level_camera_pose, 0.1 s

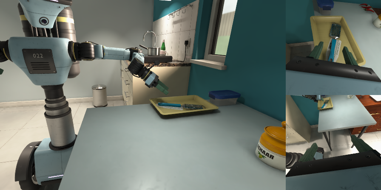R -536 99 484, 84 53 14, 23 -10 -97, 110. L 131 236 740, 80 59 -12, -16 0 -99, 64. Camera 328, 1 34 94, 100 -2 0
R366525371584553514523490403110 L533559435580559488484500401064

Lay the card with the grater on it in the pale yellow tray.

L528550436580559488484501401068
